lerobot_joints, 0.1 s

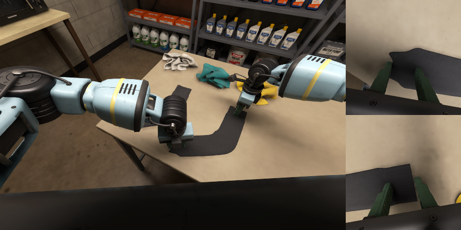R joints 109 49 -102 85 -89 74 -21, 541 -323 837, -4 4 -100, 84 -55 -5, 42. L joints 108 10 -105 104 -100 73 97, 383 -29 838, 0 -6 -100, 2 -100 6, 42. Torso joints 430. Base. Head -3 54. Camera 174 -4 1329, 58 -3 -81, -5 -100 0
{"right_j1.pos": 108.7, "right_j2.pos": 48.9, "right_j3.pos": -102.5, "right_j4.pos": 85.1, "right_j5.pos": -89.1, "right_j6.pos": 73.9, "right_j7.pos": -20.8, "right_grip.pos": 38, "left_j1.pos": 108.3, "left_j2.pos": 10.1, "left_j3.pos": -104.6, "left_j4.pos": 104.5, "left_j5.pos": -99.8, "left_j6.pos": 73.1, "left_j7.pos": 97.4, "left_grip.pos": 38, "t1.pos": 429.9, "forward.pos": 0.0, "left.pos": 0.0, "turn_left.pos": 0.0, "pan.pos": -2.9, "tilt.pos": 54.4}

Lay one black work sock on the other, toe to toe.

{"right_j1.pos": 108.5, "right_j2.pos": 48.8, "right_j3.pos": -102.5, "right_j4.pos": 85.0, "right_j5.pos": -89.2, "right_j6.pos": 73.6, "right_j7.pos": -20.8, "right_grip.pos": 38, "left_j1.pos": 108.0, "left_j2.pos": 10.2, "left_j3.pos": -104.9, "left_j4.pos": 104.4, "left_j5.pos": -100.2, "left_j6.pos": 72.9, "left_j7.pos": 97.4, "left_grip.pos": 38, "t1.pos": 429.9, "forward.pos": 0.0, "left.pos": 0.0, "turn_left.pos": 0.0, "pan.pos": -2.9, "tilt.pos": 54.2}
